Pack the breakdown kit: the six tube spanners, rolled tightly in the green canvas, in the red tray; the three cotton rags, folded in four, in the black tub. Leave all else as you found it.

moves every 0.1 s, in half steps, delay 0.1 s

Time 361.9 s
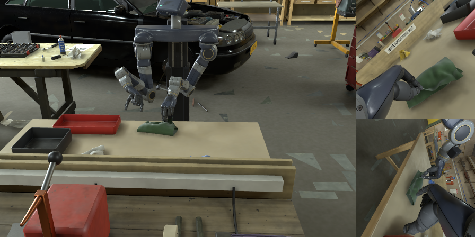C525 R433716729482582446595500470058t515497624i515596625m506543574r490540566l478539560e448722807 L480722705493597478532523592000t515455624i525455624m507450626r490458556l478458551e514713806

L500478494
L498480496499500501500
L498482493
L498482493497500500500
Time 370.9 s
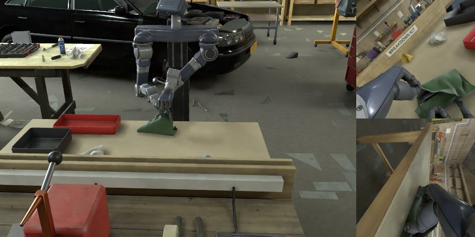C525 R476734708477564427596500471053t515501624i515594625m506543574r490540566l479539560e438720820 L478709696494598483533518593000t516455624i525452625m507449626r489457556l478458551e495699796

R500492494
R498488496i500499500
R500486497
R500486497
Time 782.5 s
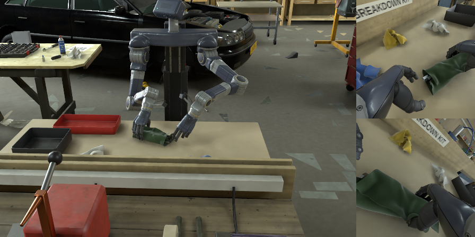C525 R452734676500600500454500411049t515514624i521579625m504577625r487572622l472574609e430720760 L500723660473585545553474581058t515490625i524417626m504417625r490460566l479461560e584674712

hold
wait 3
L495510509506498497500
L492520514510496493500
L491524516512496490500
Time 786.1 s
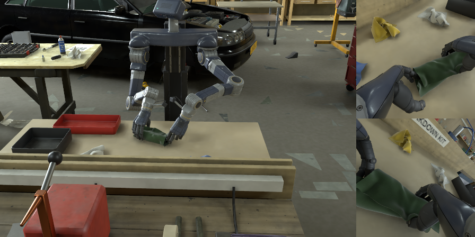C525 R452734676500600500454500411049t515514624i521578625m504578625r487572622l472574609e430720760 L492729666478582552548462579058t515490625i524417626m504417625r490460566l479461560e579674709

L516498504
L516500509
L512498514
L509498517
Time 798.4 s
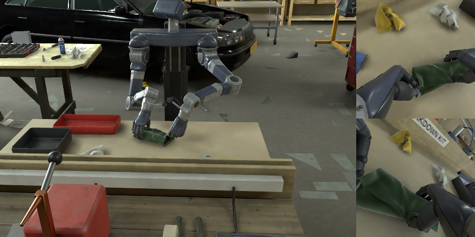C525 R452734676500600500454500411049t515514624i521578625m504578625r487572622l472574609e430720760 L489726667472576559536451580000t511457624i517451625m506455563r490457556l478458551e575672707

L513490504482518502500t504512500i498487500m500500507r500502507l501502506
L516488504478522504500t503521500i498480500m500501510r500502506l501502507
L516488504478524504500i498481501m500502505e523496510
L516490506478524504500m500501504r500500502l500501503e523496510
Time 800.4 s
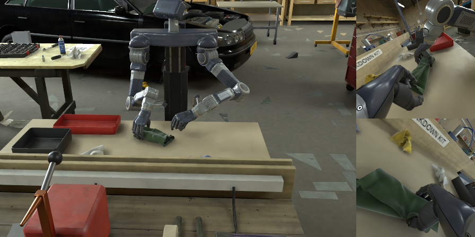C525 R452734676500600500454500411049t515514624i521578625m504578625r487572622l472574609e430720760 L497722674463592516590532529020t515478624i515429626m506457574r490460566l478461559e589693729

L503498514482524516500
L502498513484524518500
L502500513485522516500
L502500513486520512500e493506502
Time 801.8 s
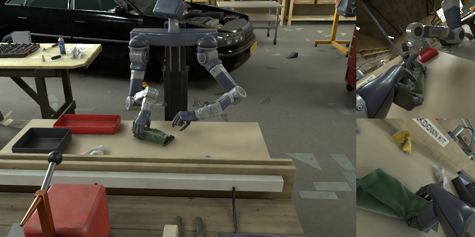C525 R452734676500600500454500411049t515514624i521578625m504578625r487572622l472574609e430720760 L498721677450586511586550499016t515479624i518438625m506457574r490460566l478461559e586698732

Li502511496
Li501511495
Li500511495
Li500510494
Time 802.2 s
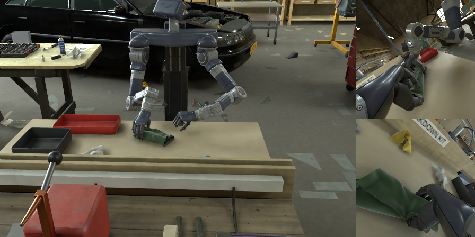C525 R452734676500600500454500411049t515514624i521578625m504578625r487572622l472574609e430720760 L498721677450586511586550499010t515479624i520452620m506457574r490460566l478461559e586698732

Li499510494
Li499507495
Li499505496
Li500502497
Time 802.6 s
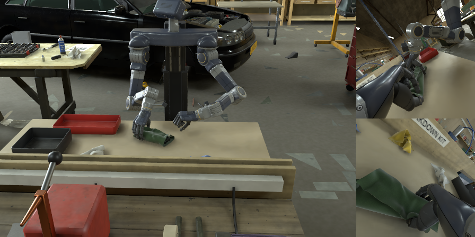C525 R452734676500600500454500411049t515514624i521578625m504578625r487572622l472574609e430720760 L498721677450586511586550499004t515479624i519463613m506457574r490460566l478461559e586698732

Li500501497
Li500501497
L497500503499502501500i500502497
L495502506500504503500i500502496
L490504507499506504500
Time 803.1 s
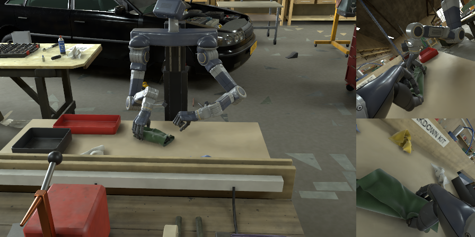C525 R452734676500600500454500411049t515514624i521578625m504578625r487572622l472574609e430720760 L497722677450586511586551498002t515479624i519466607m506457574r490460566l478461559e586698732

L486506506500510506500i500501497
L483506506500512506500i500501497
L482506508499510507500i500501496
L483506509499510507500i500501496
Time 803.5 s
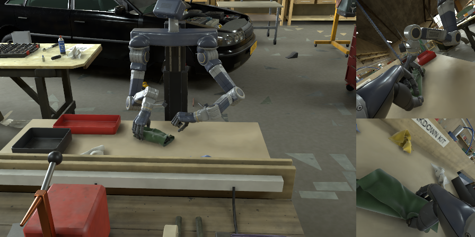C525 R452734676500600500454500411049t515514624i521578625m504578625r487572622l472574609e430720760 L494723678447584515583554491002t515480624i519468603m506457574r490460566l478461559e582699730

L483506509500510508500i500501496
L483506509500510508500i500501496
L485506508499510507500i500501496
L485504508500510506500i499501496
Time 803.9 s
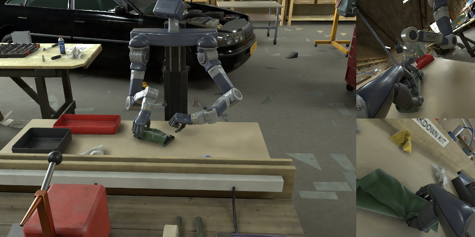C525 R452734676500600500454500411049t515514624i521578625m504578625r487572622l472574609e430720760 L491724680443580519579559485001t515479624i519469597m506457574r490460566l478461559e579700728

L482506508500510506500i499501496
L482506508500510506500i500500496
L483504506i500500497
L482502505499502501500i500500497
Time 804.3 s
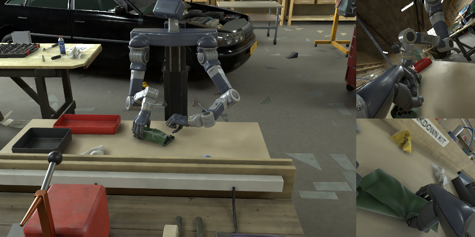C525 R452734676500600500454500411049t515514624i521578625m504578625r487572622l472574609e430720760 L487726682442578523575563480001t515479624i519470592m506457574r490460566l478461559e575700725

L482502505i500500497
L482502505i500500497
L483502504i500500497
L486502503i500500497e497496492
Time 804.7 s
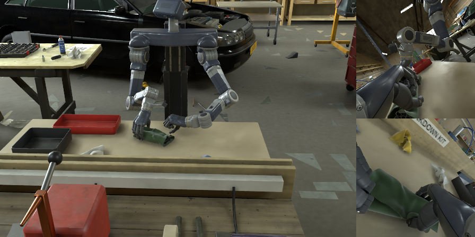C525 R452734676500600500454500411049t515514624i521578625m504578625r487572622l472574609e430720760 L483726682441578523575563479001t515479624i519470588m506457574r490460566l478461559e573700725

L489500503i500500497
L494498503i500499497
L497498503i500499497
Li500499497
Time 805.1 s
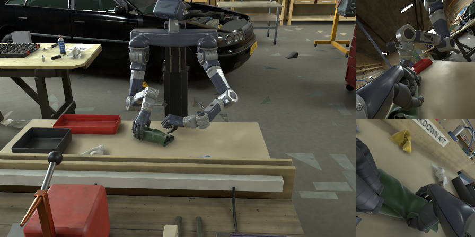C525 R452734676500600500454500411049t515514624i521578625m504578625r487572622l472574609e430720760 L481727682441578523575563479001t515479624i519469584m506457574r490460566l478461559e573700724

Li500499497
Li500499497
Li501499497
Li501499497
Li500499497
Li500499497
Li500499497
Li500499497
Li500499497
L499500499i500499498
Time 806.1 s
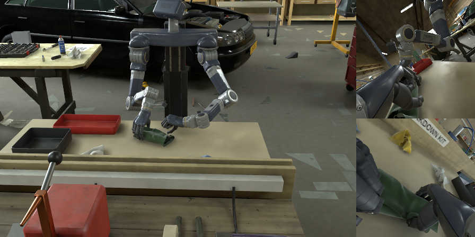C525 R452734676500600500454500411049t515514624i521578625m504578625r487572622l472574609e430720760 L481727682441578523575563479003t515479624i519466573m506457574r490460566l478461559e573700724

L497500497
L495498493
L494498492501500499500
L493498490
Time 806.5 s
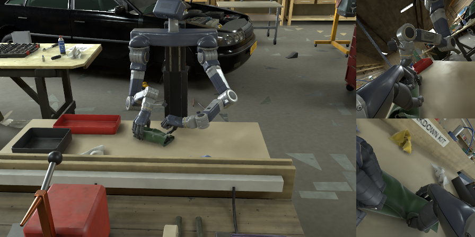C525 R452734676500600500454500411049t515514624i521578625m504578625r487572622l472574609e430720760 L480727681442578524575563479003t515479624i519465572m506457574r490460566l478461559e571699722

L495500490
L495500490501500501500
L494498492
L494494492
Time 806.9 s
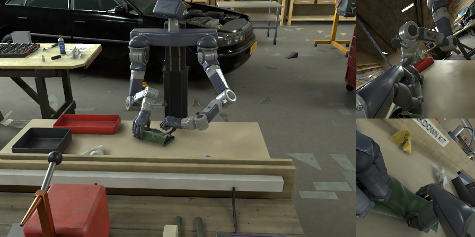C525 R452734676500600500454500411049t515514624i521578625m504578625r487572622l472574609e430720760 L479727678441577525575563480003t515479624i519465572m506457574r490460566l478461559e569698720

L493492493501502499500
L494490495
L496488496
L496488496
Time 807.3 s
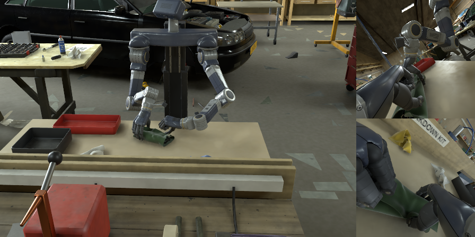C525 R452734676500600500454500411049t515514624i521578625m504578625r487572622l472574609e430720760 L477725676442577526575563480003t515479624i519465572m506457574r490460566l478461559e567696718

L496488496500502500500
L497490494
L497490494
L495490493
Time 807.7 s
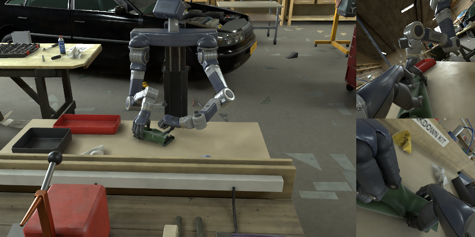C525 R452734676500600500454500411049t515514624i521578625m504578625r487572622l472574609e430720760 L477723675443577526575563479003t515479624i519465572m506457574r490460566l478461559e566695716

L495490493500498500500
L495492493499498501500
L495494493497498500500
L494496492497496500500
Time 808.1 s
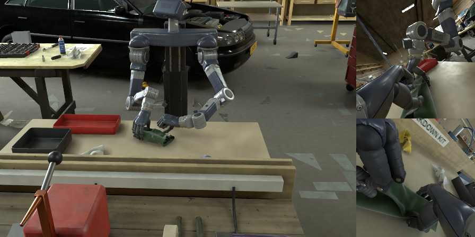C525 R452734676500600500454500411049t515514624i521578625m504578625r487572622l472574609e430720760 L475721673442577525575563480003t515479624i519465572m506457574r490460566l478461559e565694715

L494496492496496502500
L497496492494496503500
L497496492494496503500
L497498492494496503500
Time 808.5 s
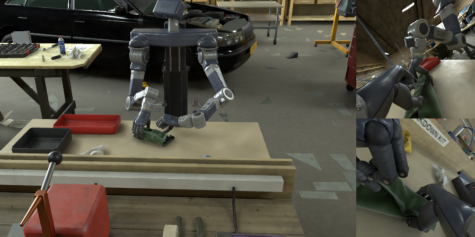C525 R452734676500600500454500411049t515514624i521578625m504578625r487572622l472574609e430720760 L474721670440577521575563480003t515479624i519465572m506457574r490460566l478461559e565694715

L497500494494496503500
L498500496497496503500
L500498497e501496499
L499498499499498501500e501494496
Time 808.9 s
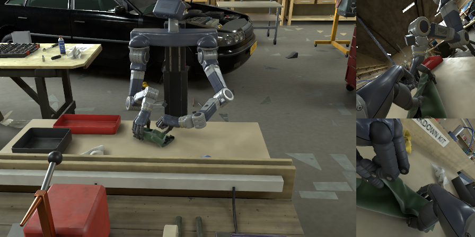C525 R452734676500600500454500411049t515514624i521578625m504578625r487572622l472574609e430720760 L474721669438577518574564480003t515479624i519465572m506457574r490460566l478461559e565694715

hold
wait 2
Li500500504m499503502
Li501500505m499498506
Li502498507m499498507
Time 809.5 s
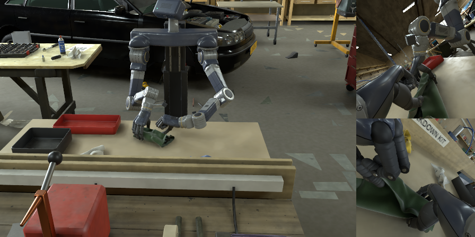C525 R452734676500600500454500411049t515514624i521578625m504578625r487572622l472574609e430720760 L474721668438576517574565480002t515479624i519466575m506458576r490460566l478461559e565694715

Li502497507m500497507
Li501497507m500497507
Li500496507m500496507
Li500496507m500496507
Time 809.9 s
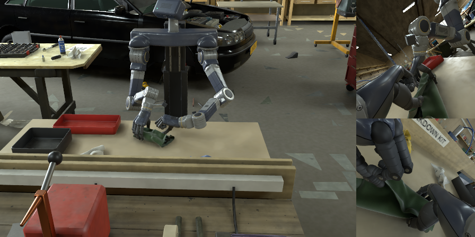C525 R452734676500600500454500411049t515514624i521578625m504578625r487572622l472574609e430720760 L474721668438576517574565480006t515479624i522463584m505454585r490460566l478461559e565694715

Li500496507m500496507
Li500495507m500495506
Li500495507m499495506
Li500494506m500494506
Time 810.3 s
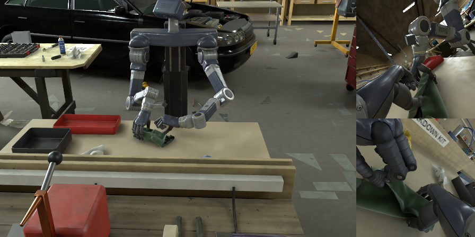C525 R452734676500600500454500411049t515514624i521578625m504578625r487572622l472574609e430720760 L474721668438576517574565480012t515479624i521457593m505448594r490460566l478461559e565694715

Li499494506m500494506
Li500493506m500493506
L500498503503496497500i500493506m500493505
L500498503504492496500i500493505m500493505
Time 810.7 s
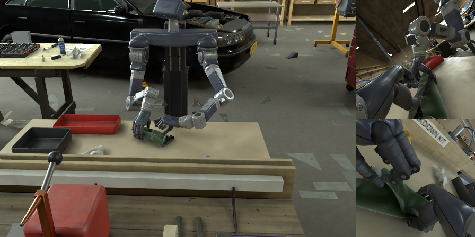C525 R452734676500600500454500411049t515514624i521578625m504578625r487572622l472574609e430720760 L474721668438576517574564481019t515479624i521449601m505440602r490460566l478461559e566694715

L499500501507490493500i500494505m500492505
L499500501510488493500t501499500i500495504m500492505
L499498501510486493500i500497503m500491504
L499498501510484493500i499498503m499491504
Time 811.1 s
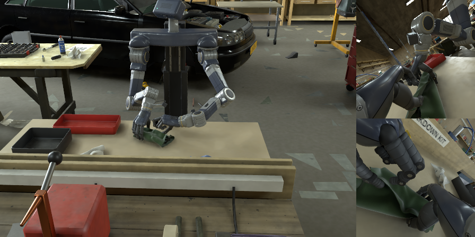C525 R452734676500600500454500411049t515514624i521578625m504578625r487572622l472574609e430720760 L473721668440579517579561491028t515479624i521441607m505430609r490460566l478461559e568695717

L499498501510484493500i500498503m499491503
L499500501511486491500i500498503m500491503
L499498499511486491500i500498503m500493503
L497498500508486491500i500498503m500495503
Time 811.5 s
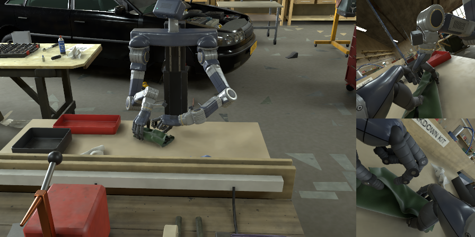C525 R452734677500600500454500411049t515514624i521578625m504578625r487572622l472574609e430720760 L473721668444581516583556505034t515478624i521439611m504419613r490460566l478461559e571695718

L499500501508486491500i500498503m500497502
L500500500511486491500i500497503m500497502
L500500500511486491500m500497502e513486495
L500500500511486491500i500497502m500497502
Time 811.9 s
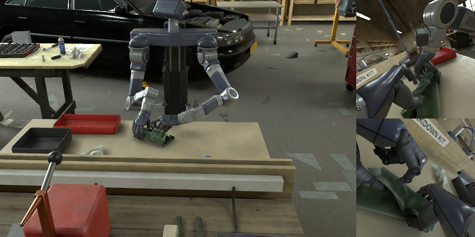C525 R452734677500600500454500411049t515514624i521578625m504578625r487572622l472574609e430720760 L473721668448583517585550518039t515479624i521435615m504414616r490460566l478461559e573693718

L500500500511486491500i500497502m500497502
L499502499508486491500i500497502m500497502
L499500499508486491500i500498502m500497502
L500500500511488491500i500498502m500497502
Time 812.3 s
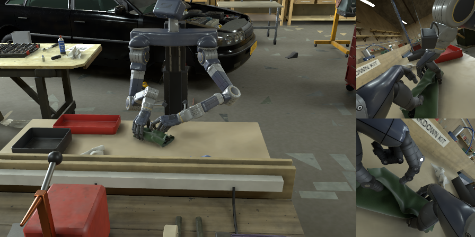C525 R452734676500600500454500411049t515514624i521578625m504578625r487572622l472574609e430720760 L473722667452586518585542531042t515479624i521432618m504410619r490460566l478461559e576691717

L500502500511488491500i500498502m500497502
L499502499511486491500i500497502m500497502
L499500499508486491500i500497502m500497502
L500500500508488491500i500497502m500496501
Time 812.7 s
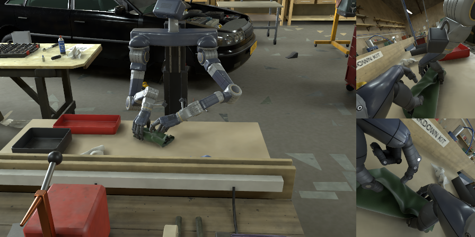C525 R452734676500600500454500411049t515514624i521578625m504578625r487572622l472574609e430720760 L473722667456587521584533543046t515479624i521428620m504406622r490460566l478461559e577688716

L500500500505492494500i500497502m500496501
L499500501504494496500i500497502m500496501
Li500497501m500497501
Li500496501m500497501
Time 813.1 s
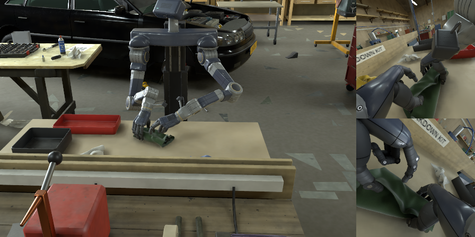C525 R452734676500600500454500411049t515514624i521578625m504578625r487572622l472574609e430720760 L473723666458588522583527549051t515479624i521424623m504401623r490460566l478461559e577685714

Li500496501m500497501
Lm500497501
Li500497501m500497501
Li500497501m500497501
L501500501503496497500
L500500500507492493500i500497501e502478486
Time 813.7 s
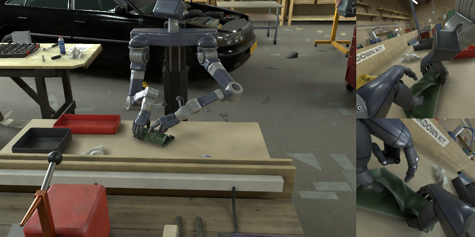C525 R452734676500600500454500411049t515514624i521578625m504578625r487572622l472574609e430720760 L473723666458588522583527549057t515479624i521418625m504395625r490460566l478461559e578685714

L501500499509490490500i500497501
L500502500509488490500i500497501
L499502499509486490500i500497501
L499502499509488487500i500496500
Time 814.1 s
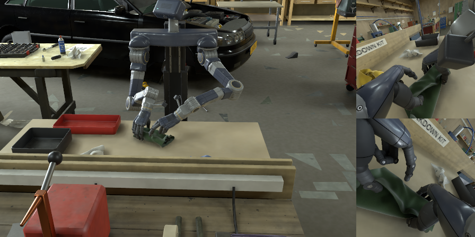C525 R452734676500600500454500411049t515514624i521578625m504578625r487572622l472574609e430720760 L473723666463589525580517558059t515479624i521414626m504394625r490460566l478461559e578679711

L501500499509488487500i500495500
L501502499511488488500i500495500
L500502500511488488500
L500502500509486487500i500497500
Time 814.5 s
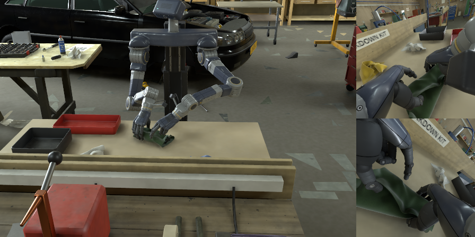C525 R452734676500600500454500411049t515514624i521578625m504578625r487572622l472574609e430720760 L474724665469590529575505566062t515479624i521407626m504394625r490460566l478461559e576673707

L500502497508486488500i500497500
L501502499509488490500i500497500e485470484
L500502500511488488500i500496500
L501502499509490487500i500496499
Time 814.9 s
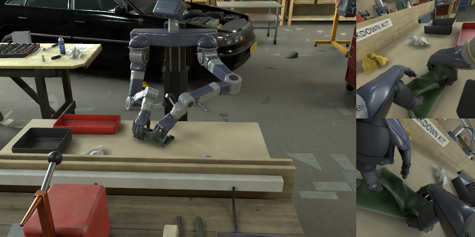C525 R452734676500600500454500411049t515514624i521578625m504578625r487572622l472574609e430720760 L474725665474591533568493573064t515479624i521403626m504394625r490460566l478461559e573667704

L500502500511492485500i500494498
L500502500512494484500i500494498
L499502499512494484500i500493498
L500504500512494487500i500494498
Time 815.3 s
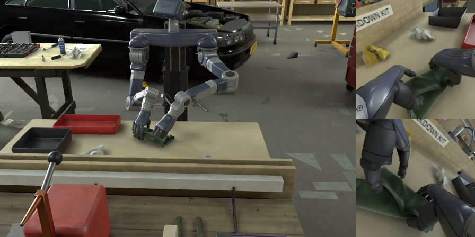C525 R452734676500600500454500411049t515514624i521578625m504578625r487572622l472574609e430720760 L474726664482590540562479576067t515479624i521399626m504394625r490460566l478461559e568663701

L500504500512494487500
L500504500511494485500
L500504500511494485500
L500502500509496487500
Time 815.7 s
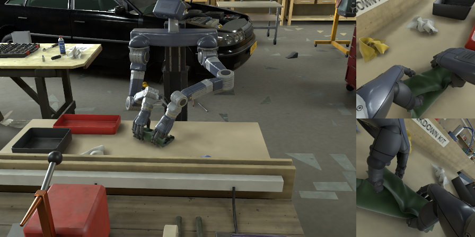C525 R452734676500600500454500411049t515514624i521578625m504578625r487572622l472574609e430720760 L474727664489588547555466576068t515479624i521396625m504394625r490460566l478461559e562661699

L501500501507498493500
L501500501504498496500
hold
hold
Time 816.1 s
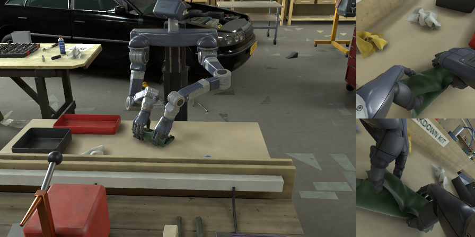C525 R452734676500600500454500411049t515514624i521578625m504578625r487572622l472574609e430720760 L475727664493586551552459575068t515479624i521396625m504394625r490460566l478461559e559660698

hold
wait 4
Li501495498m500509501
Li501496499m500512501
Lm500511501
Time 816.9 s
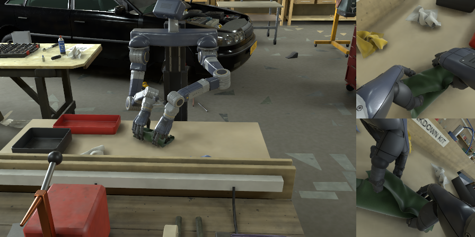C525 R452734676500600500454500411049t515514624i521578625m504578625r487572622l472574609e430720760 L475727664493586551552459575065t515479624i521394624m504402626r490460566l478461559e559660698

Lm500507499
Li500502500m500504499
Li500503501
Li500504501
Li500505501
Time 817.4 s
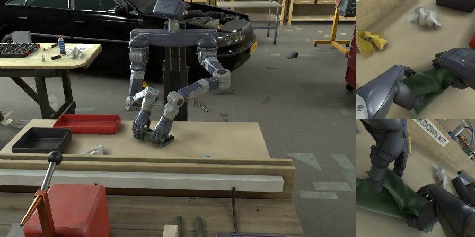C525 R452734676500600500454500411049t515514624i521578625m504578625r487572622l472574609e430720760 L475727664493586551552459575061t515479624i522395624m504409625r490460566l478461559e559660698

hold
Li500504501
Li500505501
hold
